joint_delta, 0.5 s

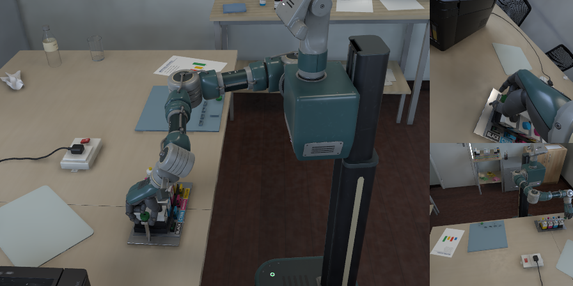R joints 87 -3 -94 88 50 -91 99, 523 192 859, 0 0 -100, 99 -13 0, 13, tips 18 28 124, 15 68 125, 6 44 74, -10 40 66, -21 39 60. Torso joints 602. Base. Camera 312 1151 1768, 1 -82 -57, -100 3 -5

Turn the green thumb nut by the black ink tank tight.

R497559502605494467534503t497497500i500500500m500499500r500500500l500501500 B500500499
